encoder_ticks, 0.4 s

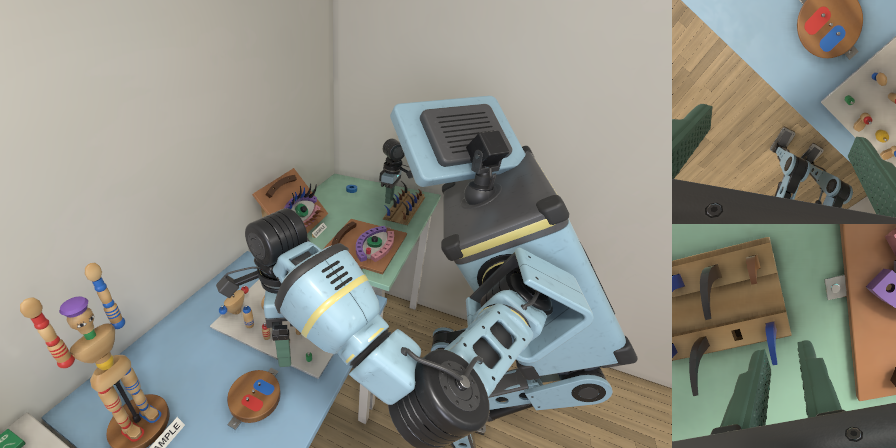R joints -2 95 45 118 97 -93 -136, 414 -444 840, 1 1 -100, 21 98 1, 24. L joints 150 64 -86 91 -79 114 -130, 500 427 998, 1 0 -100, 34 -94 0, 110. Torso joints 263. Base. Camera 299 818 1492, 22 -82 -53, -97 -26 -1
2020,3129,2556,3394,3147,991,497,24,3750,2779,1068,3085,1152,3349,563,110,263,0,0,2048

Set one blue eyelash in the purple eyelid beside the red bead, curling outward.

2020,3111,2549,3384,3126,985,475,24,3750,2779,1068,3085,1151,3349,563,110,263,0,0,2048
